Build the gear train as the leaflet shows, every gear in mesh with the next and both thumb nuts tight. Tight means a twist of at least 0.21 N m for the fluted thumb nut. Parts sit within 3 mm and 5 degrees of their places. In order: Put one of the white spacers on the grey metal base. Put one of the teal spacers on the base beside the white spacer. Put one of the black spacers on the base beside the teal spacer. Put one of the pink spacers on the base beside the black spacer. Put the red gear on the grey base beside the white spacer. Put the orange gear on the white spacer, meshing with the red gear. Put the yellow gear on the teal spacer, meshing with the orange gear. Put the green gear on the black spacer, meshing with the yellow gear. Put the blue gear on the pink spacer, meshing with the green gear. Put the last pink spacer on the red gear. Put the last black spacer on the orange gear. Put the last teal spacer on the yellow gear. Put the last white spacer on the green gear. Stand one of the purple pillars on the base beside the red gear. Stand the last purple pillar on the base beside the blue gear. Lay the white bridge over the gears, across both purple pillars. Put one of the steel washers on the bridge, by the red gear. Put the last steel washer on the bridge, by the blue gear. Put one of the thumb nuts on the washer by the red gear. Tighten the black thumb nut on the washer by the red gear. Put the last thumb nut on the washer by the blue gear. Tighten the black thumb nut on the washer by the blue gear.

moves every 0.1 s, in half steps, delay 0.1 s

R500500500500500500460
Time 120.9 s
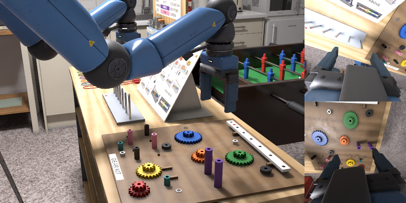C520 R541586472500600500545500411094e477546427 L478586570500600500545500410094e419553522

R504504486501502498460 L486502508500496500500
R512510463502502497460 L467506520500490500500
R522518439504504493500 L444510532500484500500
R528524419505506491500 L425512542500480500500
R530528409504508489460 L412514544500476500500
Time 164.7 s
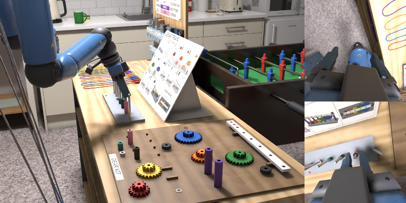C520 R475610576534594507521500402025e424567499 L372599689501600500595499468094e365563613

R505462464500498500520
R509476446
R518486428
R529494411500498500500
R539500401
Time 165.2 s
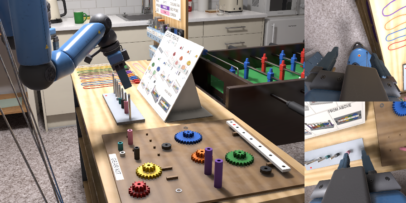C520 R478600561533594508522501402045e418567489 L372599689501600500595499468094e365563613

R548504403498496499500
R552508406
R555512409498498499500
R558514409498498499500
R560514410498498499500
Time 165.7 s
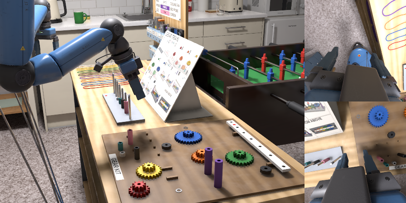C520 R492602535533594509525501403045e408566486 L372599689501600500595499468094e365563613

R560514410500498500500
R558514409500496500500
R554514405
R550512402498498499500
R544514400498498499500
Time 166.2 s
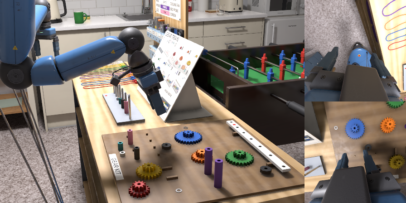C520 R507606509532594511528501404045e411567495 L373599689501600500595499468094e365563613

R537514397498498499500
R524514394498498499500
R509514393498498499500
R493514391497498500500
R478512394497496500500
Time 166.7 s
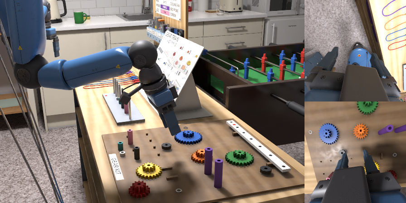C520 R513610481533594511531501405045e418567497 L373599689501600500595499468094e365563613

R464514399
R452514402498498499500
R443514410
R435514417499498502500
R438512429
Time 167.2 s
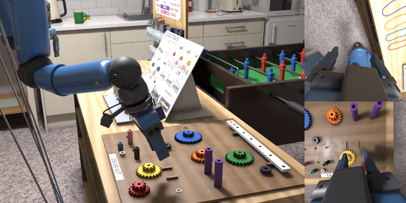C520 R502613457533594512533500406045e419567498 L373599689501600500595499468094e365563613

R452510450499498502500
R470506470
R488502486
hold
hold
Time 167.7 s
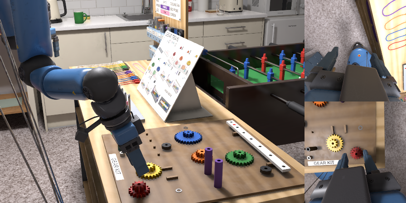C520 R491615445532594512534500406045e420567498 L372599689501600500595499468094e365563613

R500518500
R500536500500502500500
R499544502500504500500
R498542499
R498534499
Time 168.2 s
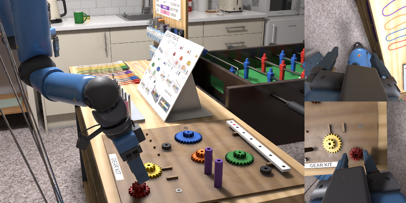C520 R491623445532594511533500406045e420567499 L372599689501600500595500468094e365563613

R500524500
R500514500
R500506500
hold
R500500500
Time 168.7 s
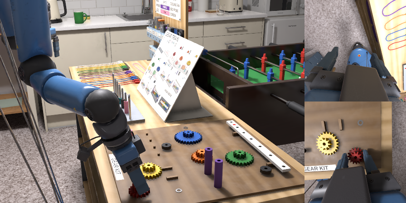C520 R491628445532594511533500405045e420567499 L372599689501600500595500468094e365563613

R500500500500500500460
R500500500500500500460
R500500500500500500460
R500500500500500500460
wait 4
R502476501
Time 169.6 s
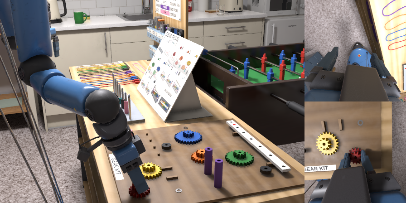C520 R491628445532594511533500405033e420567499 L372599689501600500595500468094e365563613

R504456505
R512456514
R522464524
R537470544
R552474560
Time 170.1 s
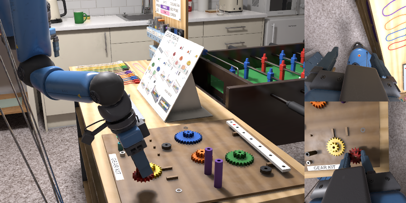C520 R495618449532594511533500405033e419567499 L372599689501600500595500468094e365563613

R559480574
R562484583
R559486591
R553486594
R546486597
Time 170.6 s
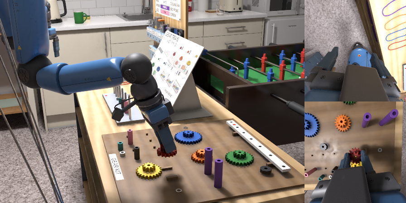C520 R512613474532594511533500405033e419567497 L373599689500600500595500468094e365563613

R541486600
R532486603
R522486606
R511486607
R502486608
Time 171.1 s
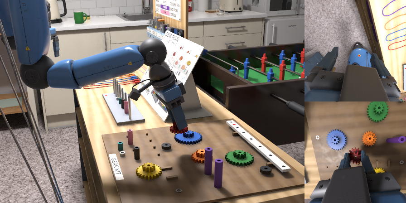C520 R519610500532594511532500405033e421567496 L373599689500600500595500468094e365563613

R494486606
R485488605
R475488604
R468486604500498500500
R463486600
